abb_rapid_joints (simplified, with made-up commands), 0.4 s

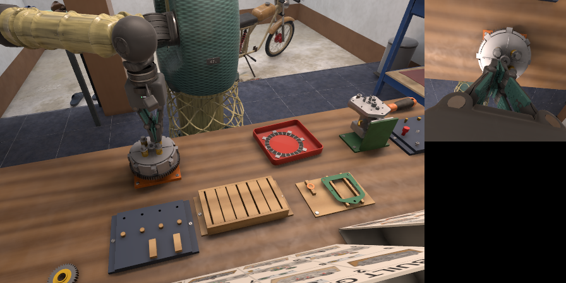R joints 121 55 71 104 -71 -93 -118, 710 -304 113, -1 1 -100, -26 -97 0, 1. Torso joints 457. Base. Camera 1266 -307 529, -73 19 -65, 29 96 -4
MoveAbsJ [120.9,55.1,71.1,104.0,-71.2,-92.6,-118.4], v10, fine, tool0;
g_MoveTo 0.9;
Set_torso [456.5];
Set_base [0.0,0.0,0.0];

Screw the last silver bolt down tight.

MoveAbsJ [121.7,55.0,69.9,104.1,-70.8,-92.0,-110.0], v20, fine, tool0;
g_MoveTo 0.0;
